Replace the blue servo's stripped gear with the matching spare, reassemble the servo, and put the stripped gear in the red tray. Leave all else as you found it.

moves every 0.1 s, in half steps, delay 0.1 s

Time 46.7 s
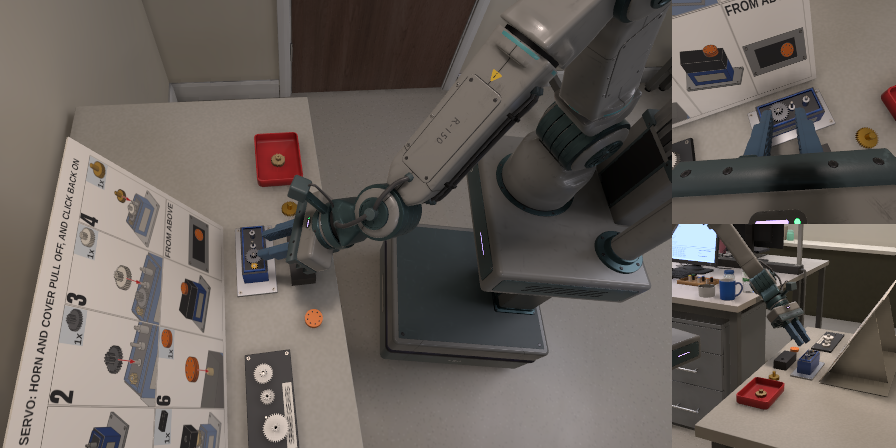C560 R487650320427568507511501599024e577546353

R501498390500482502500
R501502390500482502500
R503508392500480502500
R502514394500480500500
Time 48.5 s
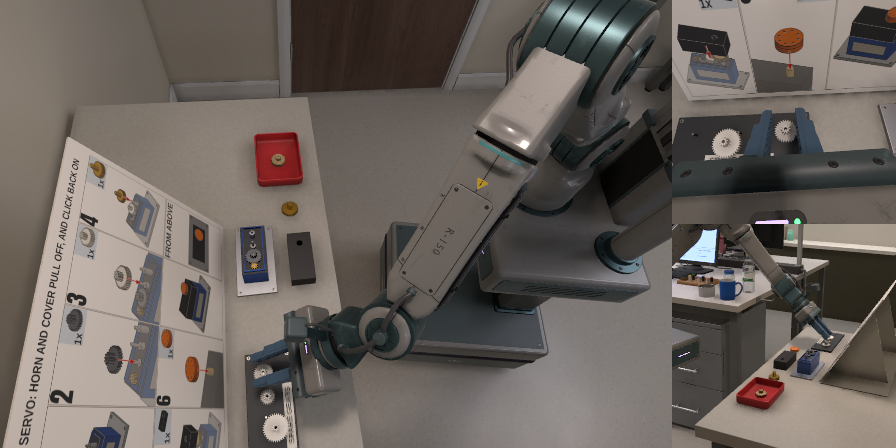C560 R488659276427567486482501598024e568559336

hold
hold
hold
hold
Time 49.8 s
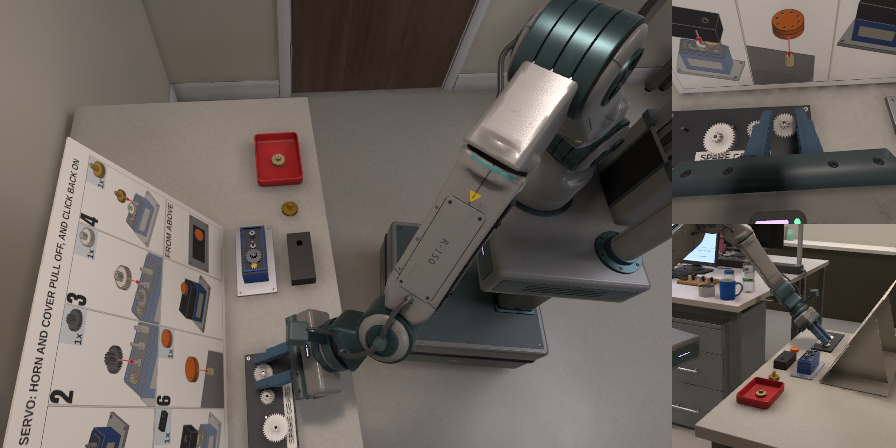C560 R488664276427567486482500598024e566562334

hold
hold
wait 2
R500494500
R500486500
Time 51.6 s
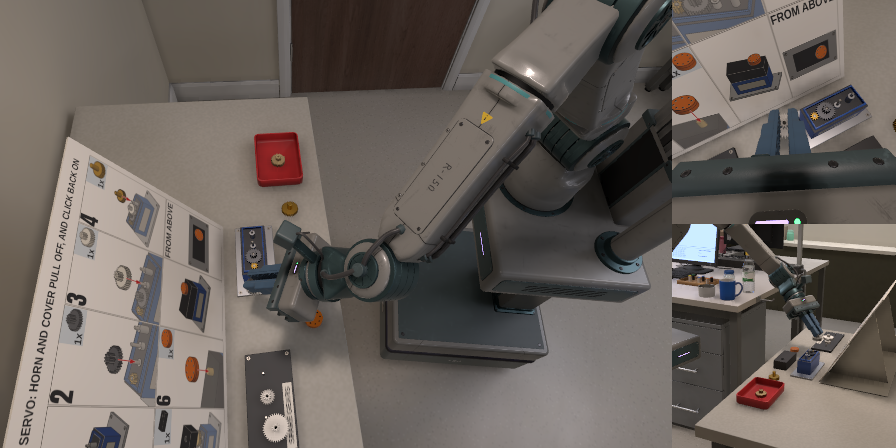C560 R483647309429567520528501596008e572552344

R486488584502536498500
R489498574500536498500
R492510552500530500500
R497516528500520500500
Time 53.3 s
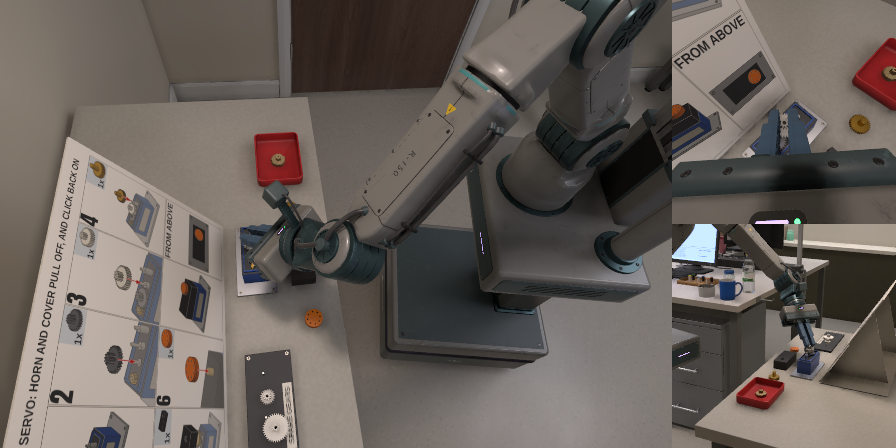C560 R480650327438567542556500583008e568554345

hold
hold
R502506500
R502514500
R500514500
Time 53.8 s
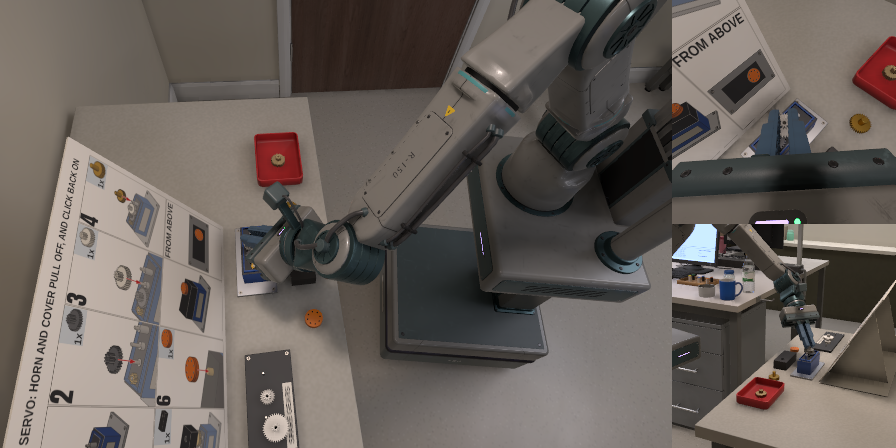C560 R480650327438567542556500583008e568555345

R500510500500500500528
hold
hold
hold
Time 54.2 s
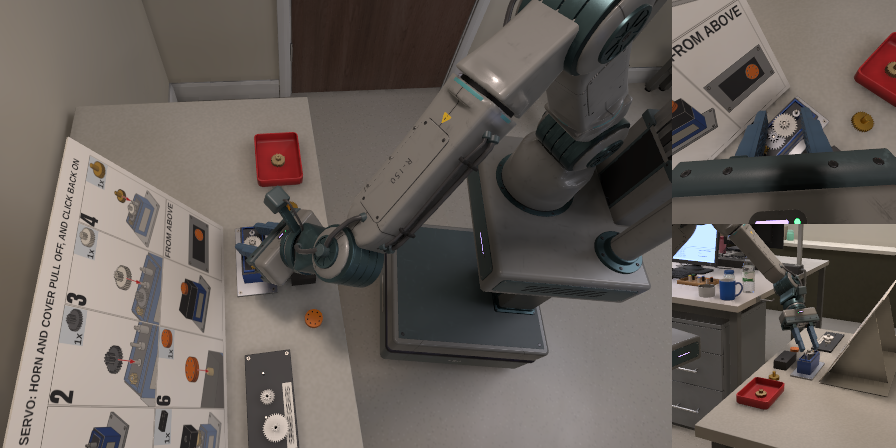C560 R480653327438567542556500583036e567556344

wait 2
R500490500
R502480502500498500504
R507474514498492498500
R515474531498482498500
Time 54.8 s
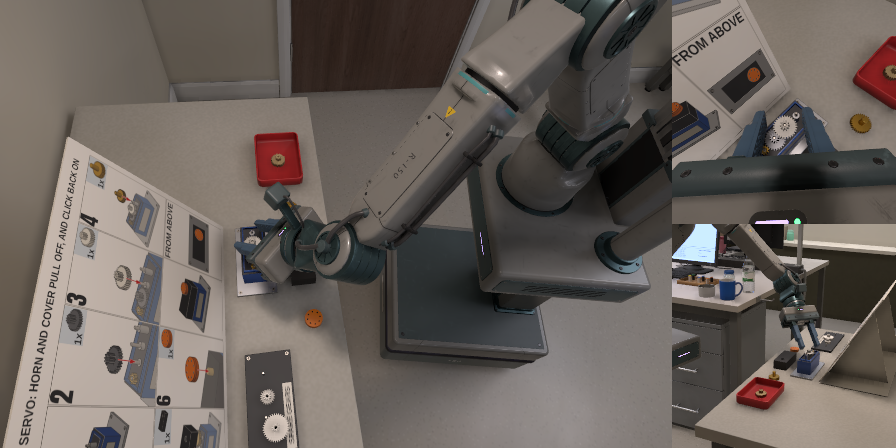C560 R480650327438567541555500583040e568555345

R524484555500472498500
R535500572500466498500
R541520580498464498500
R541530578498464498500
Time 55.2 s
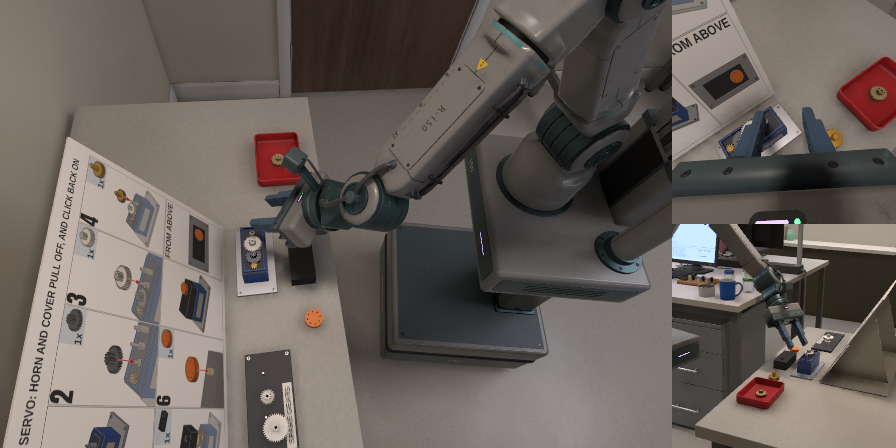C560 R486648339432568527537500593040e576546354

R535542568498462496500
R528546551498464496500
R521542531500472496500
R511532514500480498500
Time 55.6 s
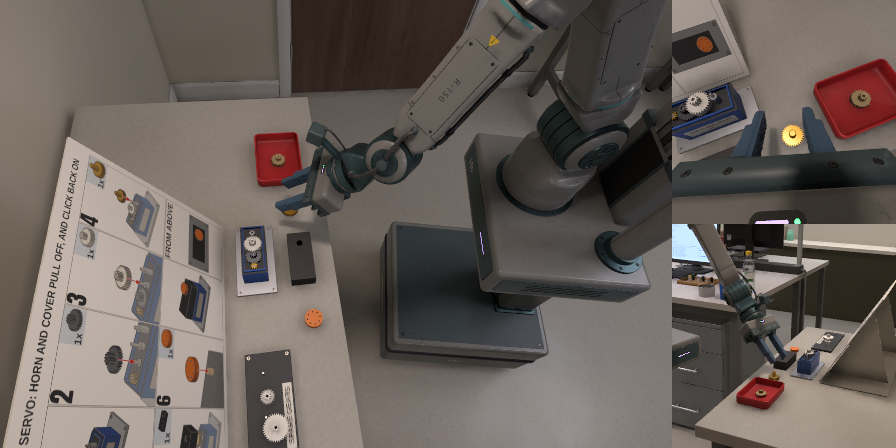C560 R493657352428569509513501599040e580543363

R504518502500488500500
hold
R498500500
hold
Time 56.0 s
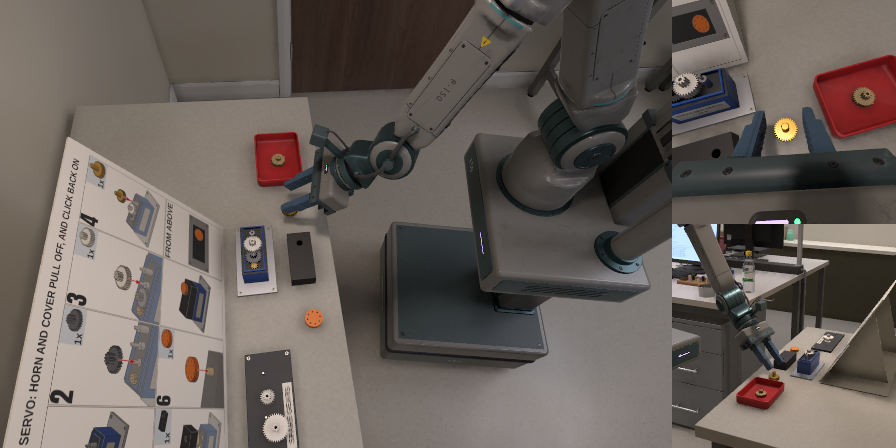C560 R493660353428569504506501600040e577544367

R500504500
R500518500
R500530500
R500530500
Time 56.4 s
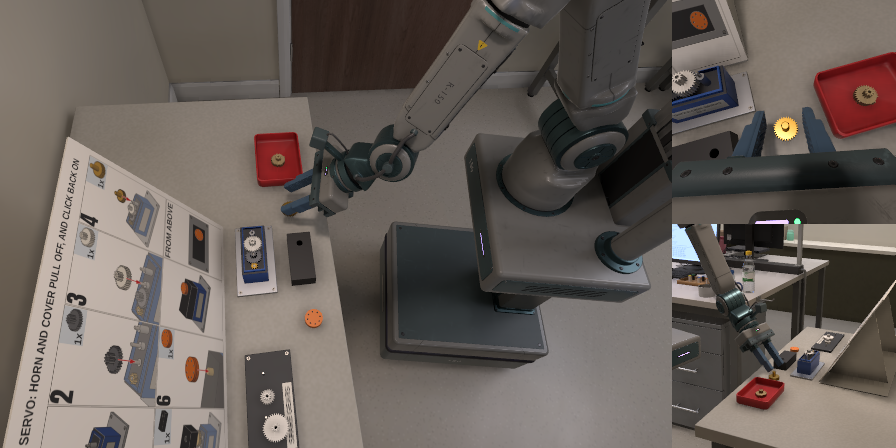C560 R493662353428569504506501600040e576544367

R500520500
R500510500
hold
hold
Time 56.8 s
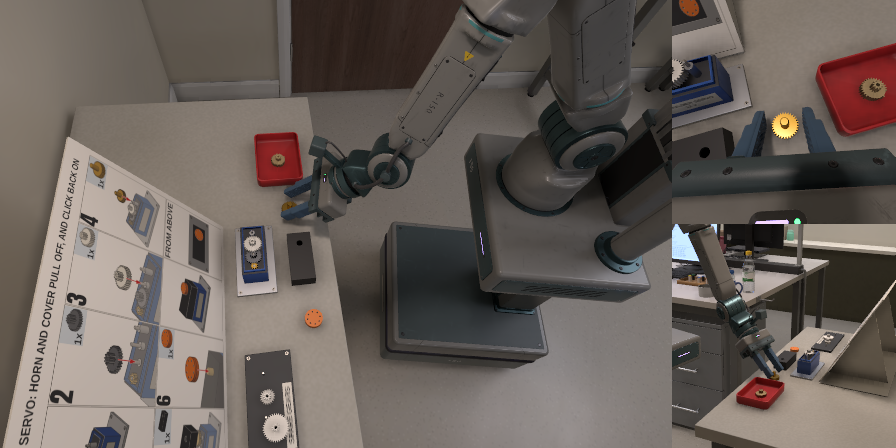C560 R493666353428569504506501600040e571547368

R500498500500500500460
hold
hold
hold
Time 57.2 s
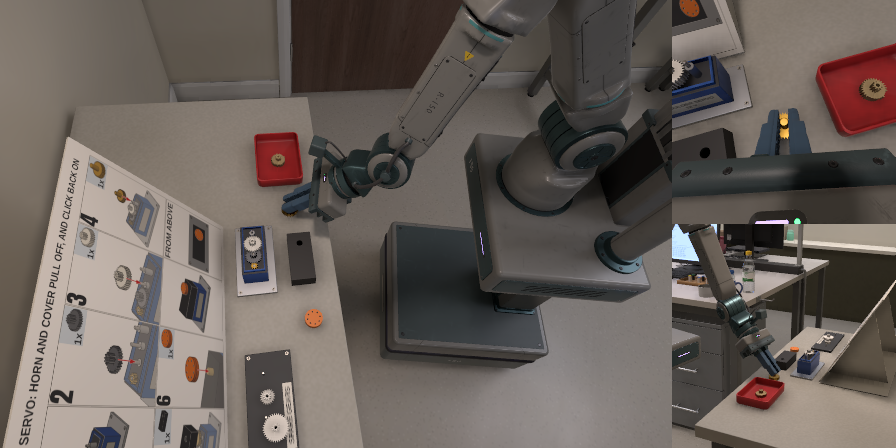C560 R493666353428569504506501600009e571547368

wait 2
R500486502
R500472500
R496458492
R487450481500502500500
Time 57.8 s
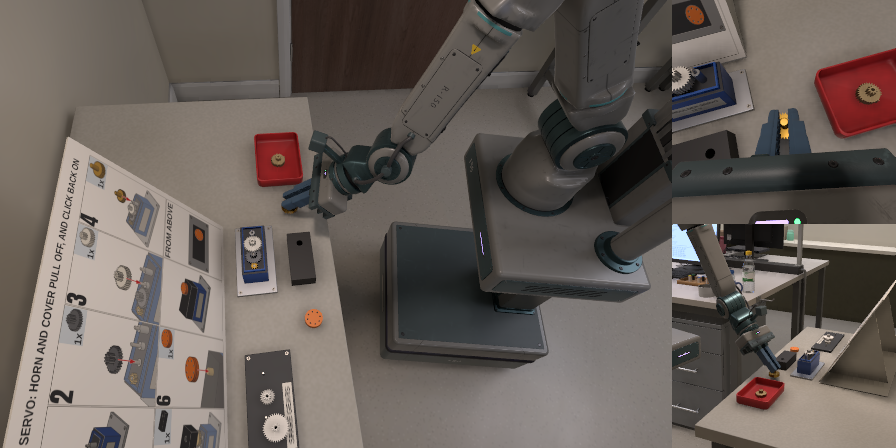C560 R493663353428569504506501600009e574546368

R475444465500504500500
R466440453500504500500
R460442442500504500500
R459448438500504500500
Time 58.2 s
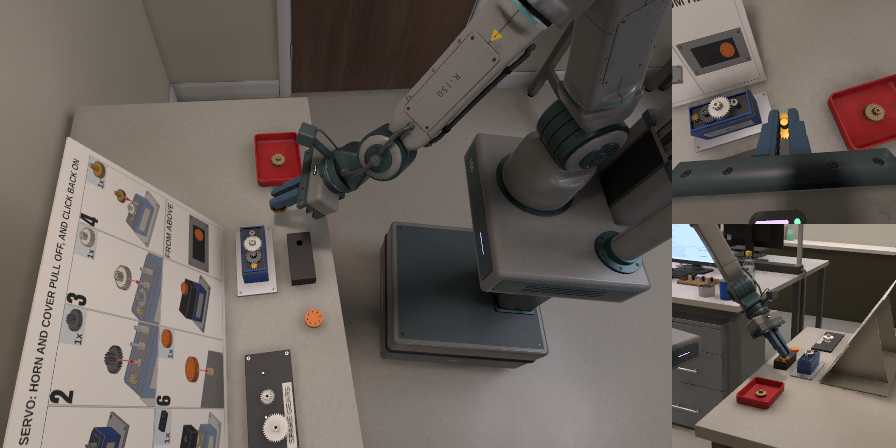C560 R488651345428570505508501600009e581542363

R459466438500504500500
R462484444500504500500
R474504463
R487514479500502502500
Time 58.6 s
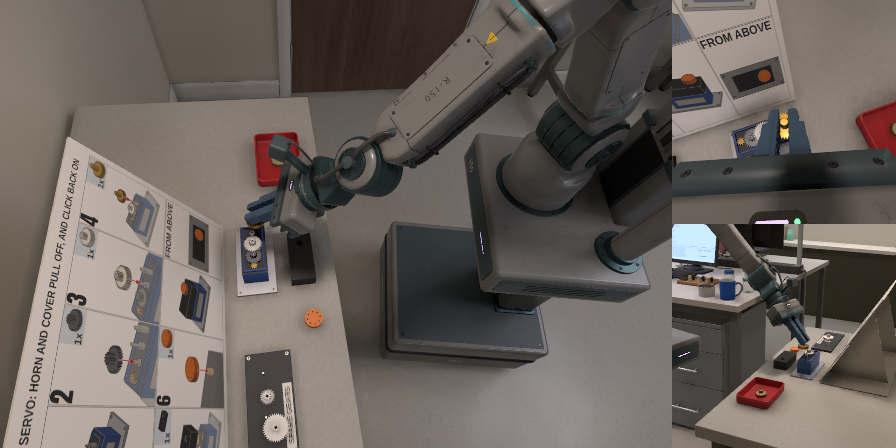C560 R480645333429570507511501599009e581544355

R496512494
hold
hold
hold
R500504500
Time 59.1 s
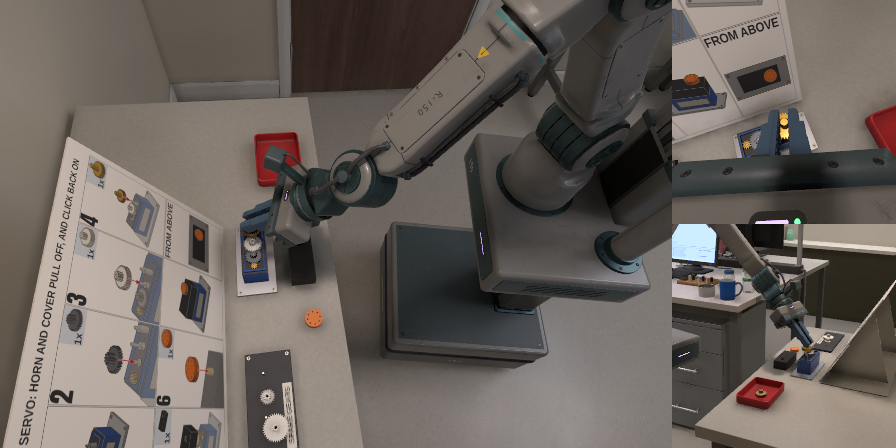C560 R479647331428569508512501599009e578546353

R500506500
R500508500
R500508500
R500510502
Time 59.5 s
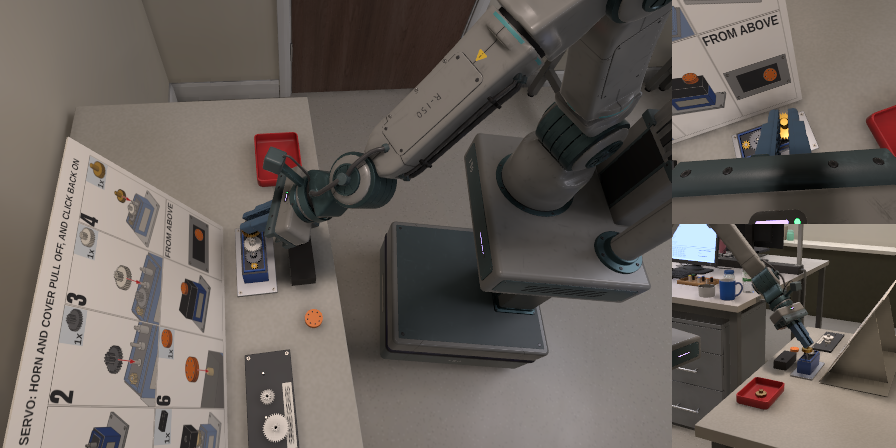C560 R479648331428569508512501599009e578546353

R500510500
hold
R500502500
hold
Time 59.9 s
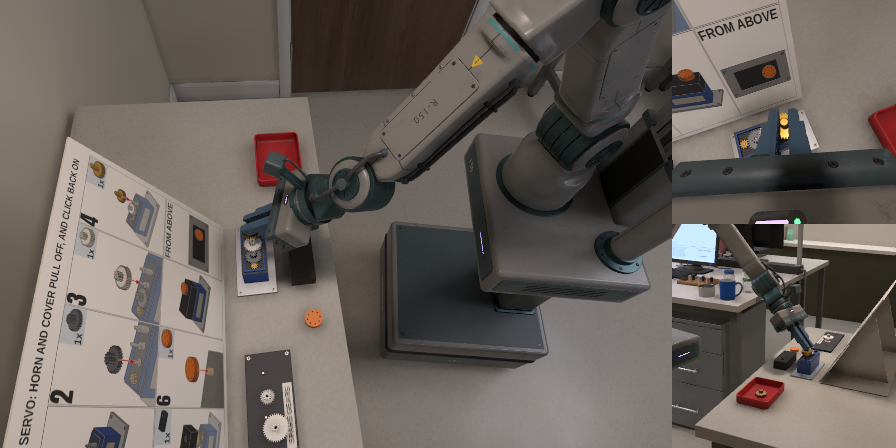C560 R479650331428569508512501599009e577547352

hold
R502502500
R502506500500500500531
hold
hold
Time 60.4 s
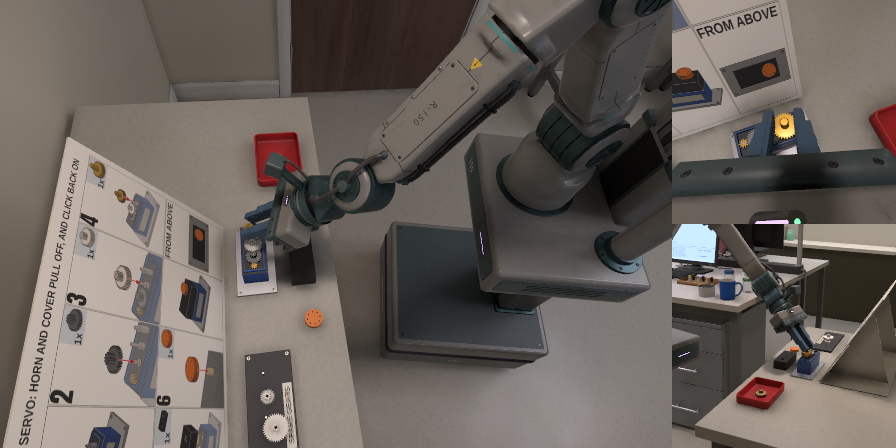C560 R479650331428569508512501599021e576547352

hold
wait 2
R500484500
R502470500500500500524
R522478495500494500500
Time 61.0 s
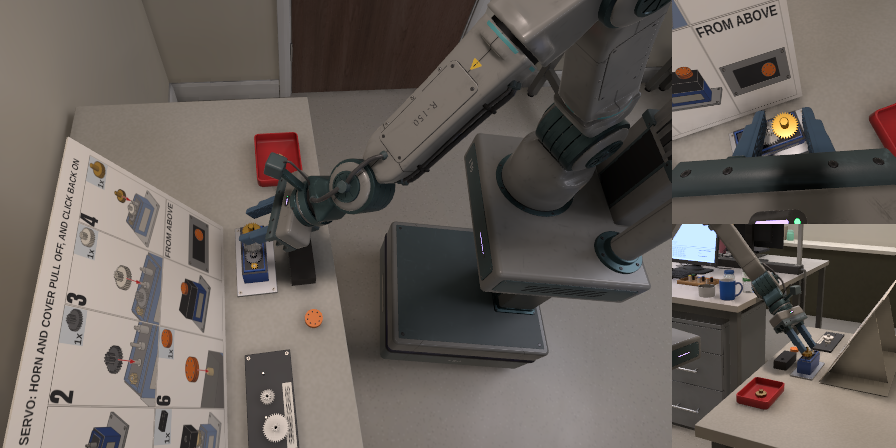C560 R479651331428569508512501599040e577547353

R547504488500488500538
R567524481500480500500
R575532477500476500524
R569538481500476500500
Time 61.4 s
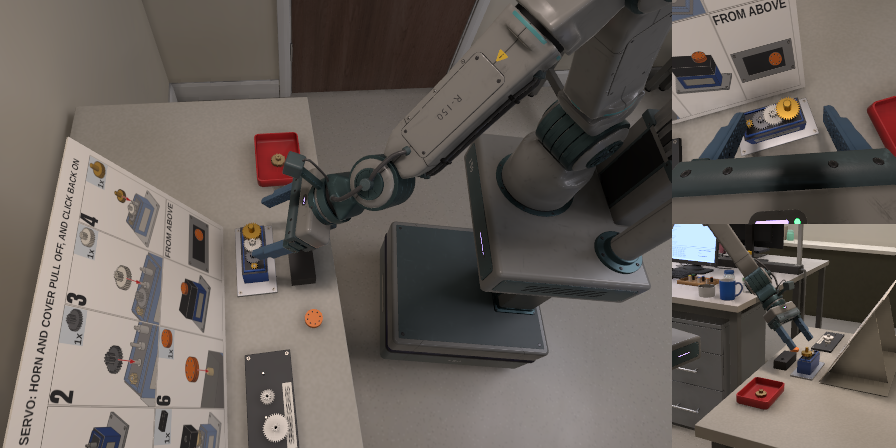C560 R487649329428569502504501600086e582543354

R557540484500476498500
R536538490500480498500
R520528495500486500500
R508516496
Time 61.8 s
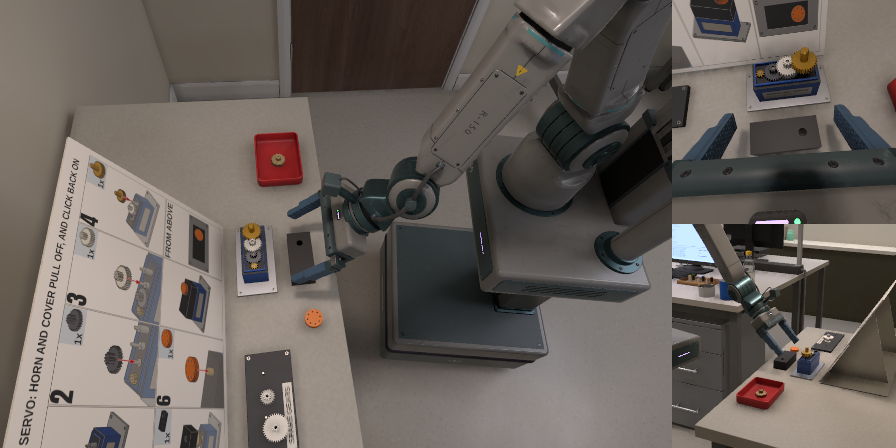C560 R499657326429569491488500599110e581543358

hold
hold
R500500502
R500504502
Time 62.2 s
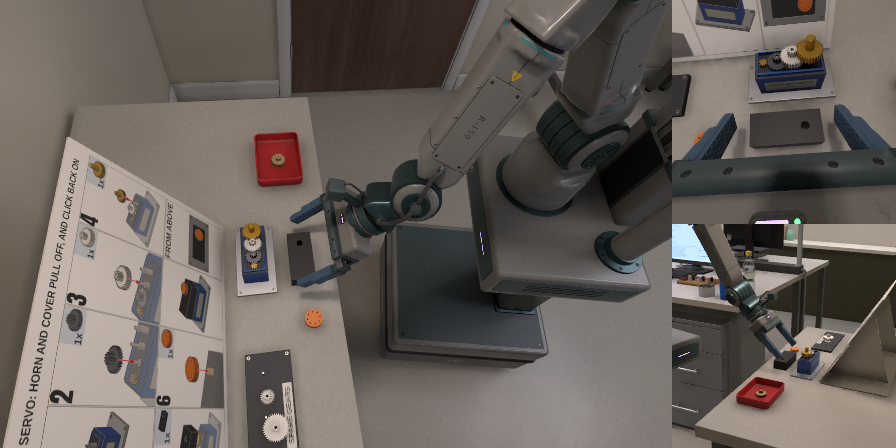C560 R500659325429569489485500599110e579544358

R500522500
R500542500
R500540500
R500524500
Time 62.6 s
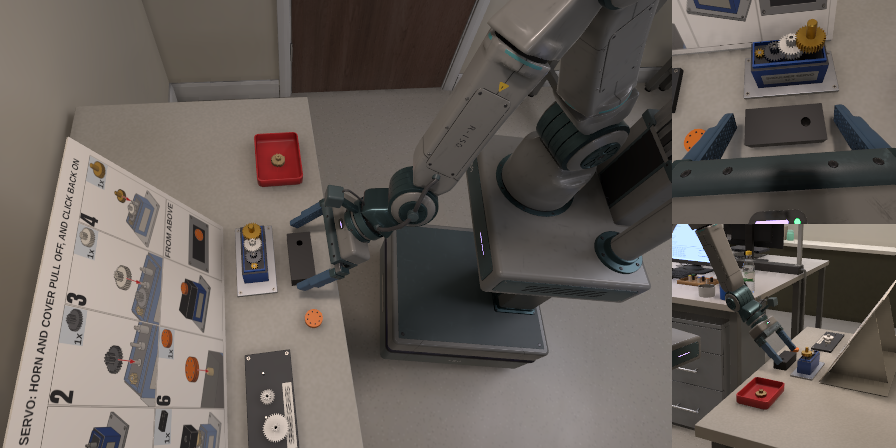C560 R500663325429569489485500599110e576546358

hold
R500502502
hold
R500500500500500500460
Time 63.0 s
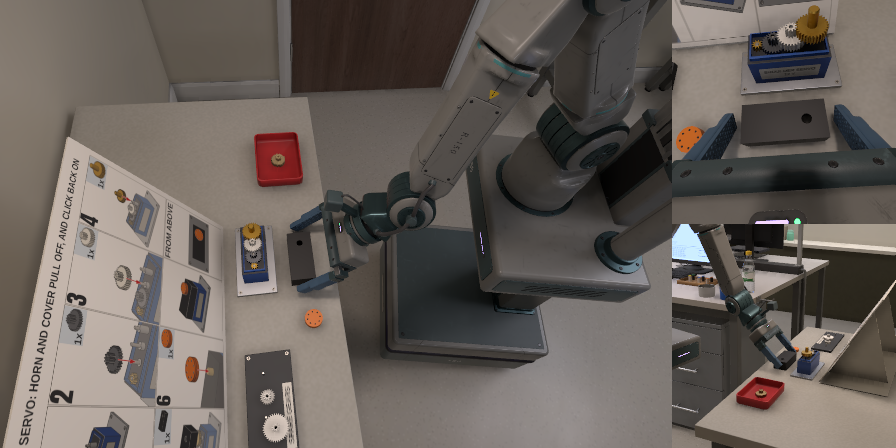C560 R500666325429569489485500599110e573548358

R500500500500500500460
R500500500500500500460
R500500500500500500490
R500500500500498500490
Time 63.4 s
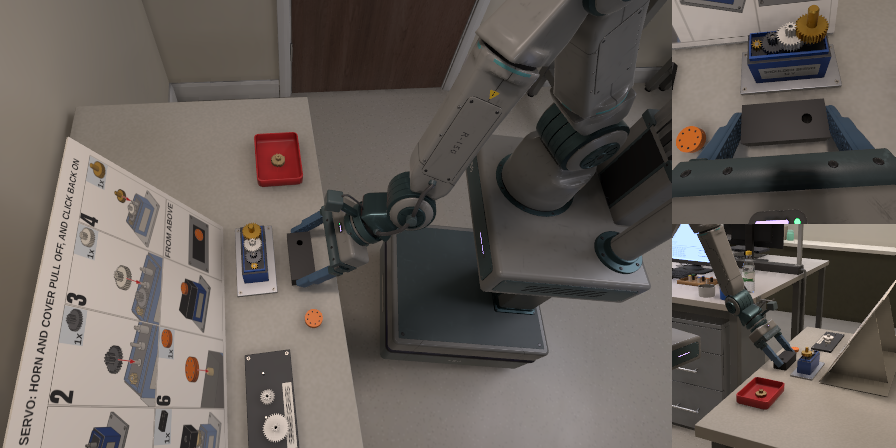C560 R500666325429569489485500599089e573548358

R500500500500500500490
hold
hold
hold
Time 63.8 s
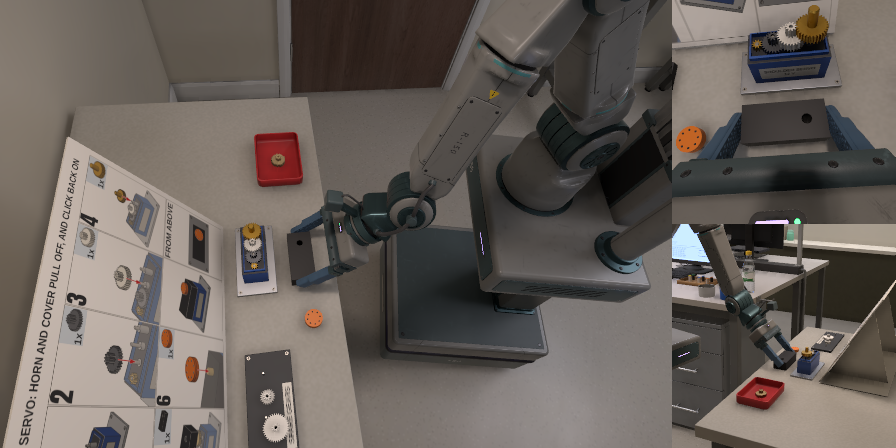C560 R500666325429569489485500599089e573548358

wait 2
R500486500
R500470500
R496448500
R490434500
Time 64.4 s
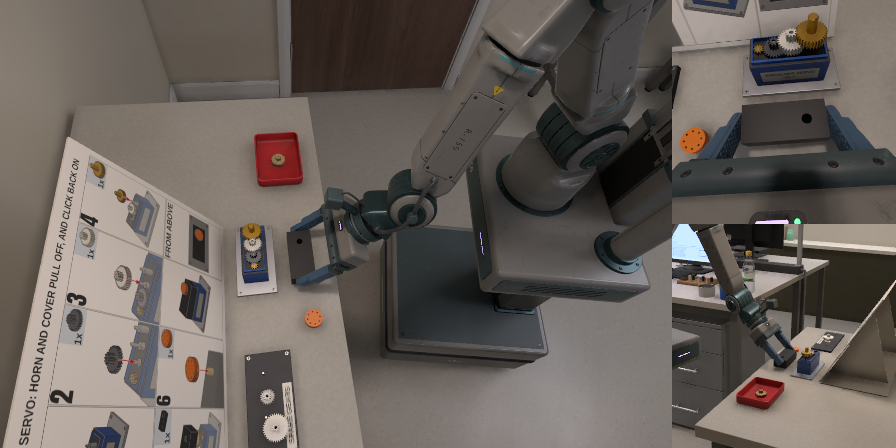C560 R500664325429569489485500599089e575546358

R474420499
R456416500
R436424499
R424440499
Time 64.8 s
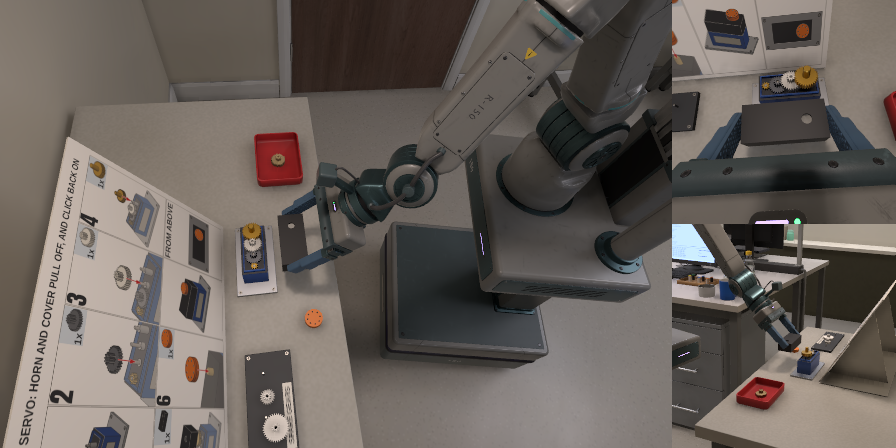C560 R495648325429569489485500599089e586541359

R430478497
R444514498
R468536501
R488536501
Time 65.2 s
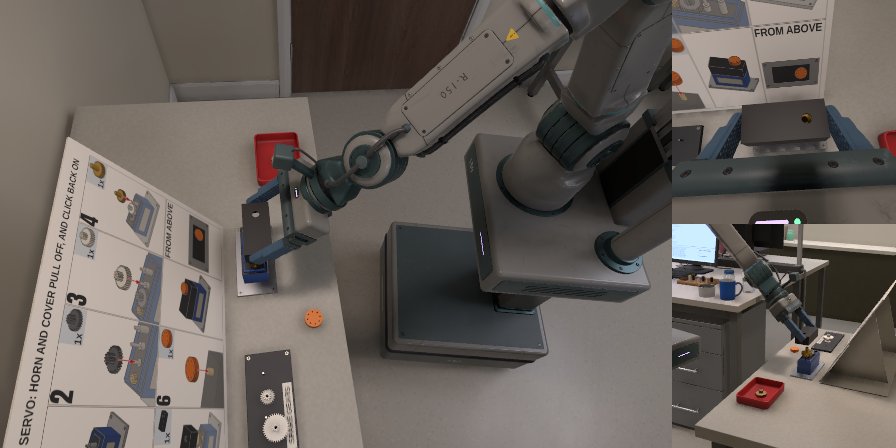C560 R481643325429569489485501599089e583543355

R502522500
hold
hold
hold
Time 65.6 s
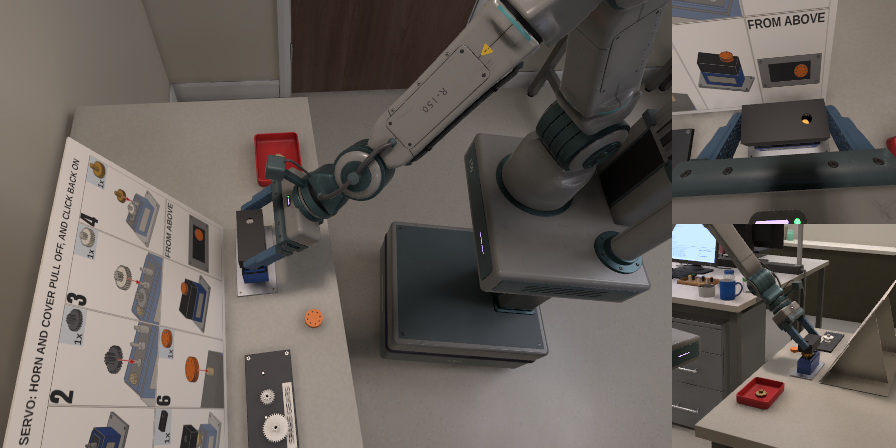C560 R480648325429569489485501599089e578545357

R500510500
R500518500
R500522502
R500516502
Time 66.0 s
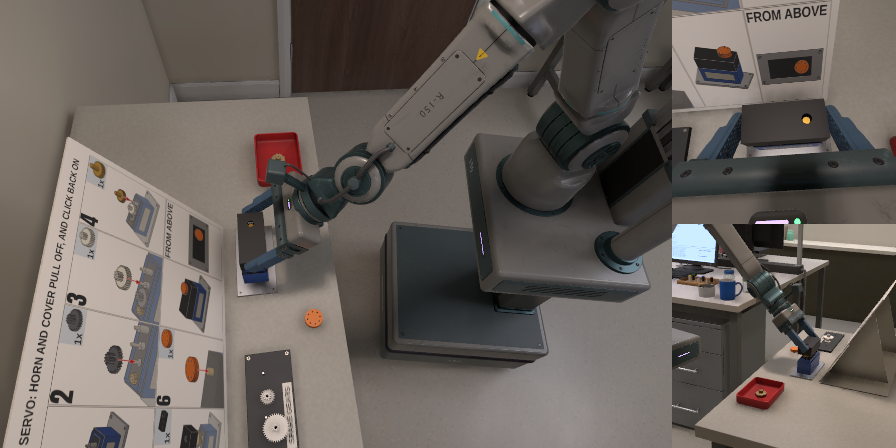C560 R480650325429569489485501599089e576546357

R500516500
R500516500
R500514500
R500510500
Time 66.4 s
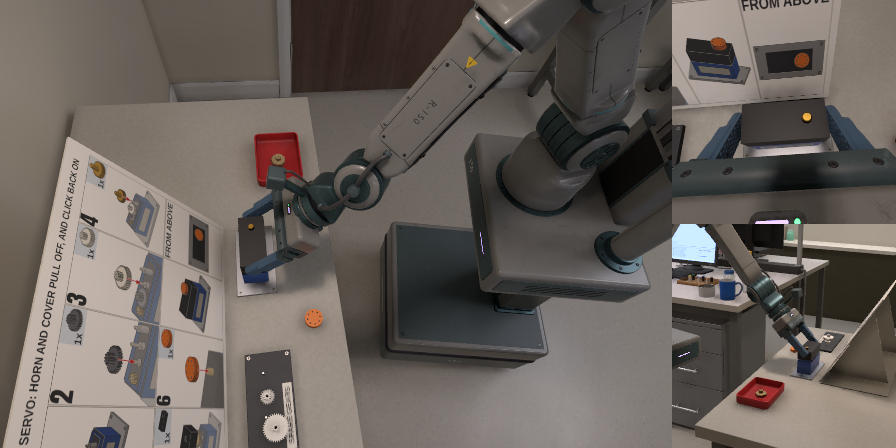C560 R480653325429569489485500599089e573547358

R500508500
hold
hold
R500510500
R500516500
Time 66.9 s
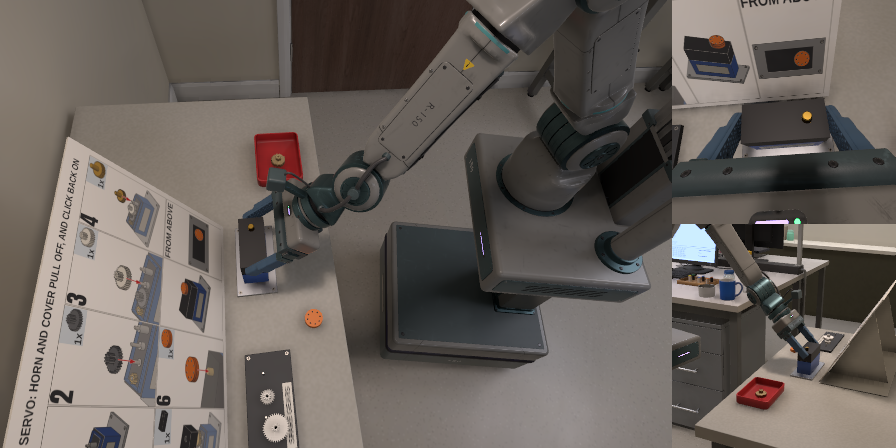C560 R480654325428569489485501599089e572548359

R500522500
R500526500
R500526500
hold
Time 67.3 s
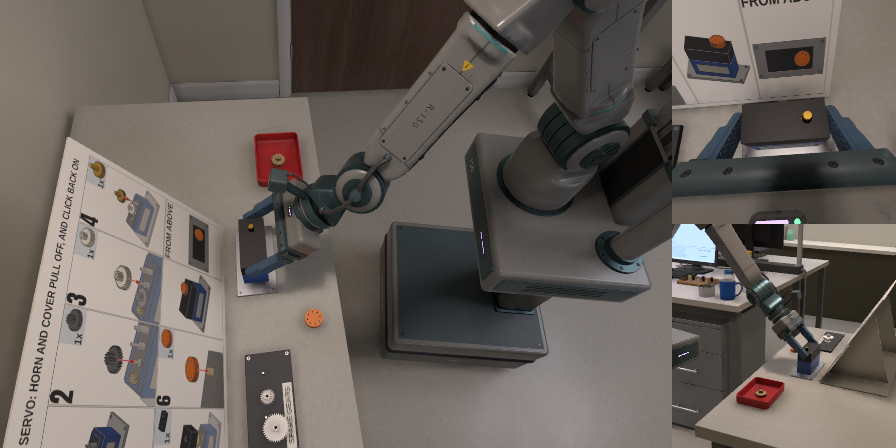C560 R480655325428568489485501599090e571548359

hold
R500514500
R500502500
R502498500
hold
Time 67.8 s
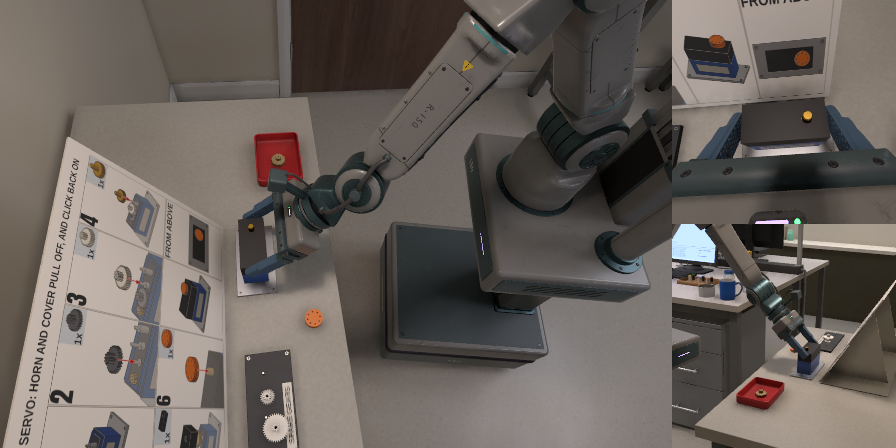C560 R480655325428568489485501599089e572548359

hold
R500496502500500498521
hold
hold
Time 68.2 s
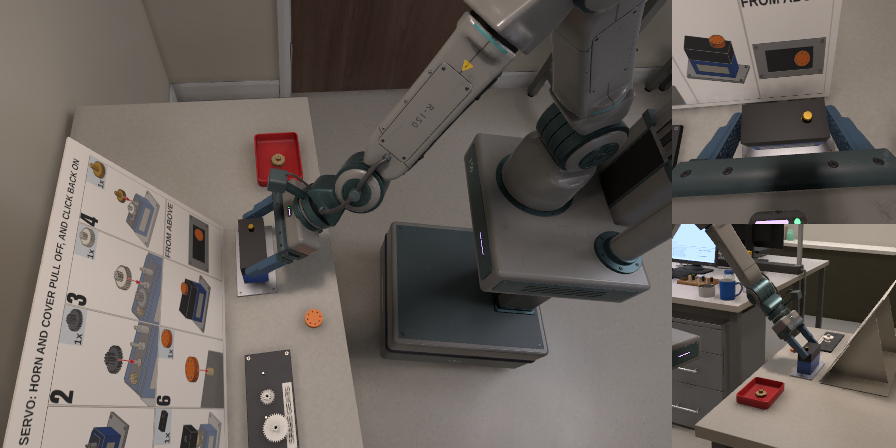C560 R479654325428568489485501599104e572548359

R502502500
hold
hold
hold
R500490500
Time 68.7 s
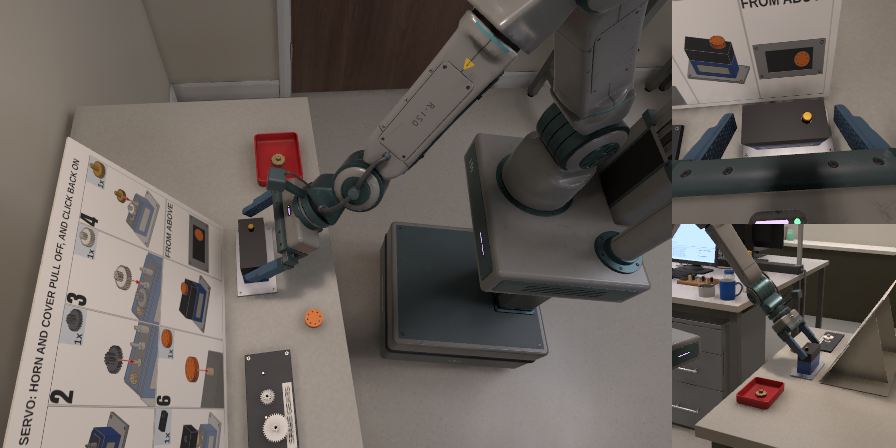C560 R480654325428569489485501599110e572548359

R500480500
R502468500
R502464500500500500479
R512460489
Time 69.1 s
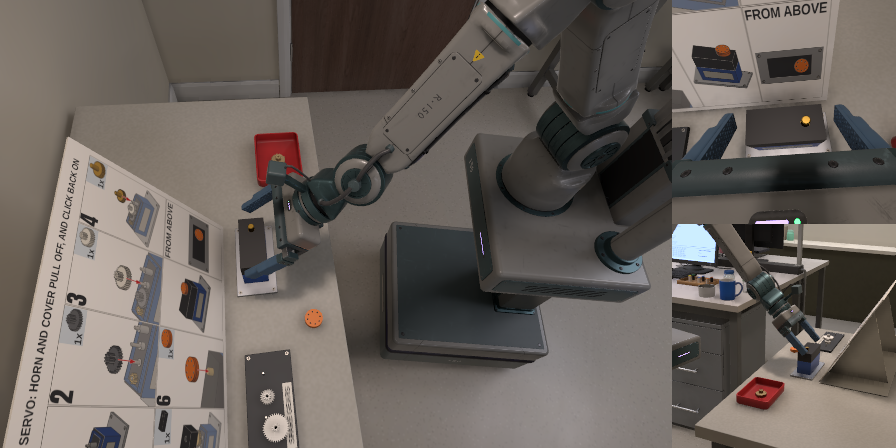C560 R480650325428569489485501599110e575546358

R525462475500500500460
R546482456500498500480
R558504442500498500478
R563522437500498498500e517498471
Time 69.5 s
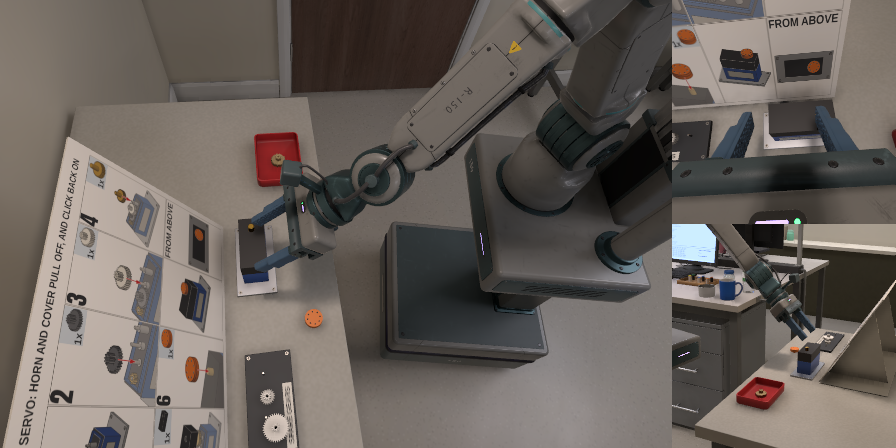C560 R487644319429569488484501599054e583543355

R563532437500498498500e509504468
R561544441
R556550446500498500500
R548552452500496500500
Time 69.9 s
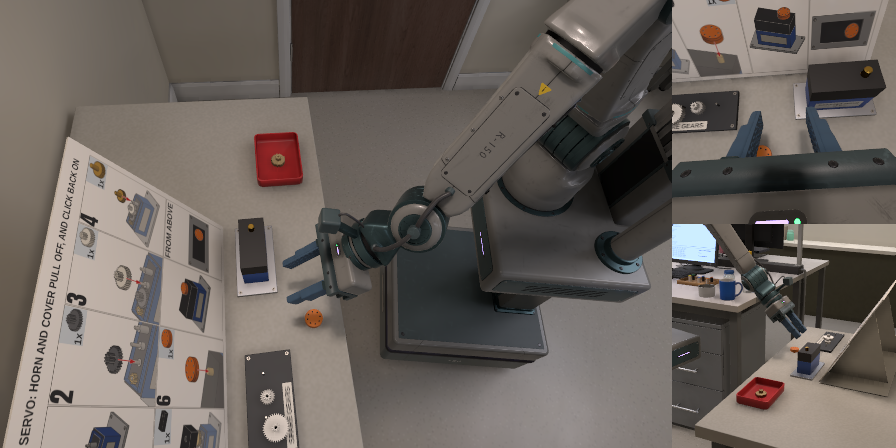C560 R499651306429569487483501599048e585543349

R540550460
R525544475500498500500
R515534487500498500500
R504518496
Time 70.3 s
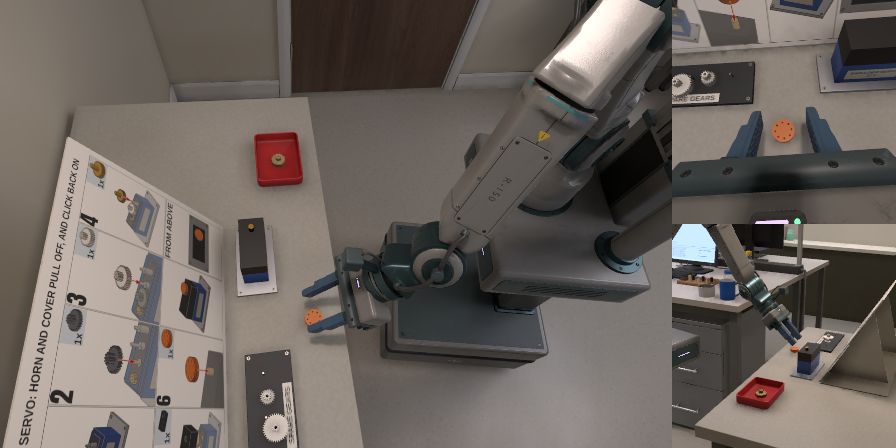C560 R506661299429569486481501598048e581547344

R500506500
R500500500
hold
R500502500
R500514500
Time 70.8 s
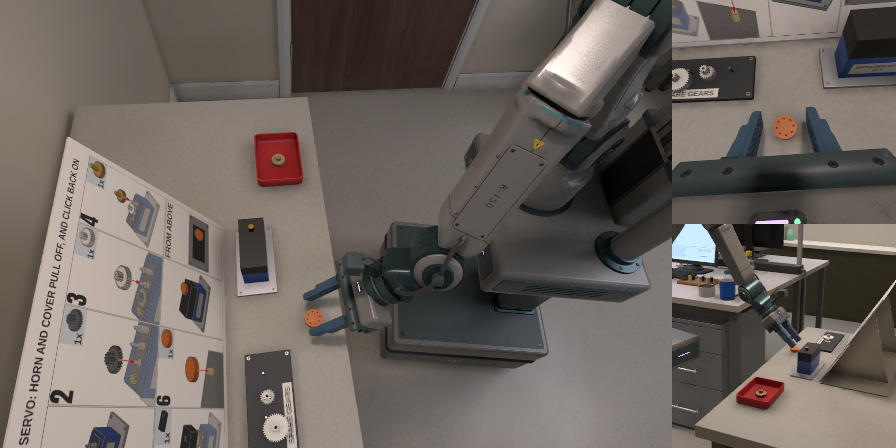C560 R507663299429569486481501598048e579548343

R500526500
R500528500
R500520500
hold
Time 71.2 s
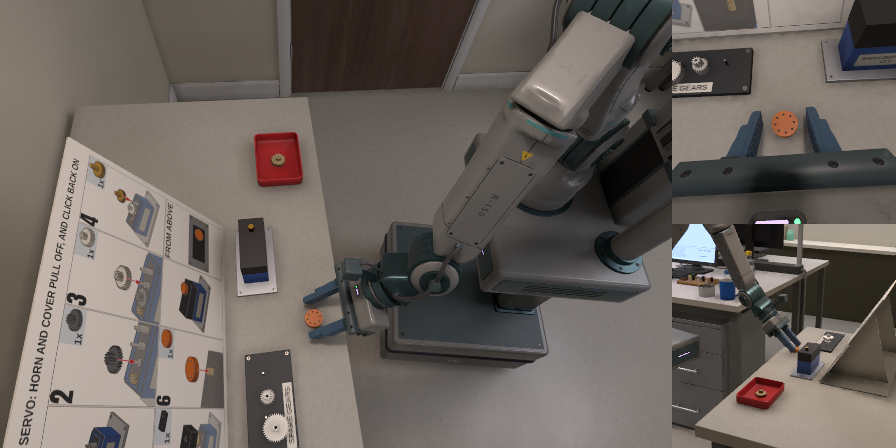C560 R507667298430569486481501598048e577551341

hold
hold
R502500502500500500460
R502500502500500500460
R500500500500500500460
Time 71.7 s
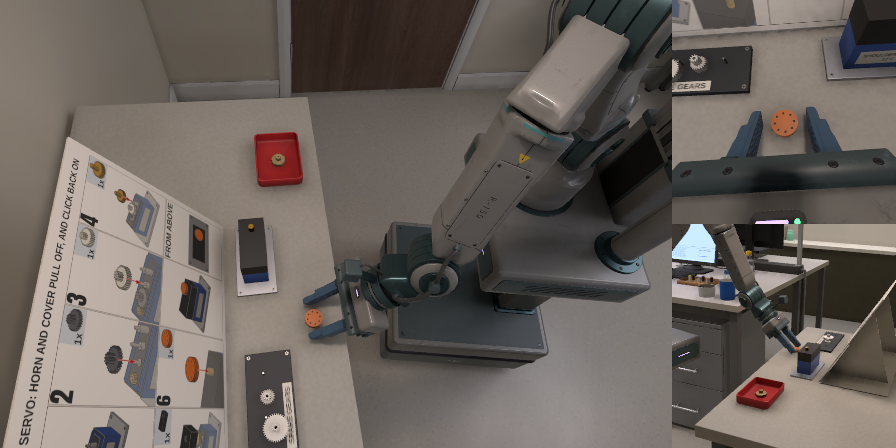C560 R507668298429569485481501598048e576551341

R500500500500500500490
R500500500500500500490
R500500500500500500490
hold
R500500500
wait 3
R500486500
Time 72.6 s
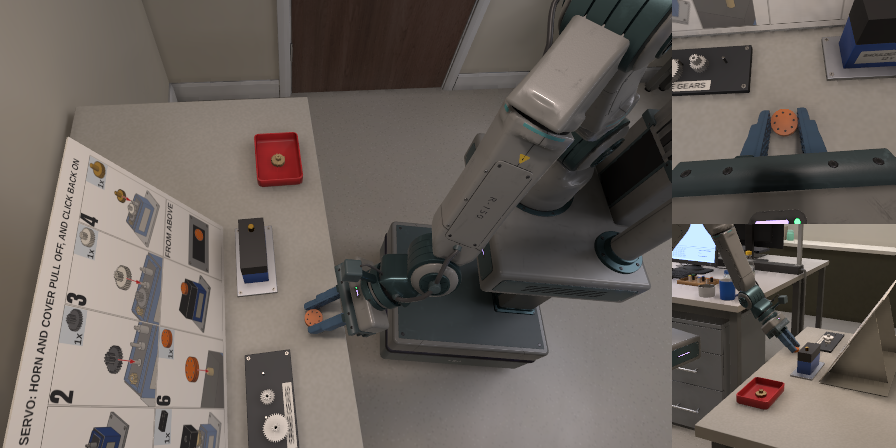C560 R507668298429569486481501598029e576551341

R498470502
R492452510500502500500
R481442521
R466436539500504500500
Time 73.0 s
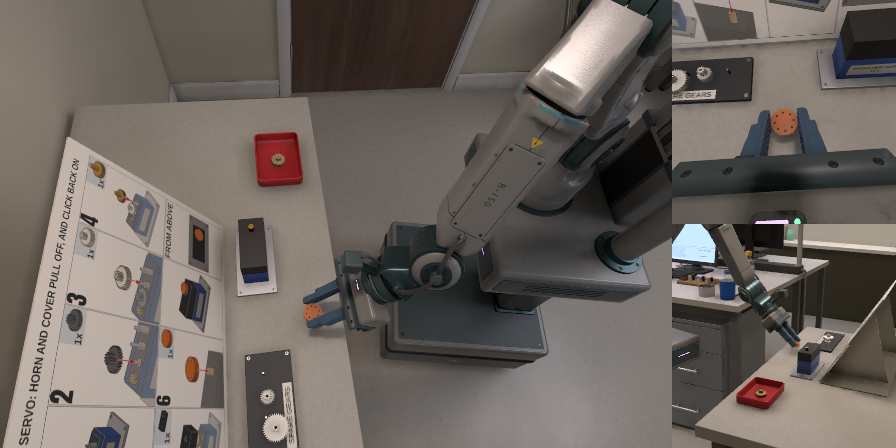C560 R506661300429569486481501598029e579548343

R454436556500506500500
R445442566500506500500
R441450570500506500500
R439458573500506500500
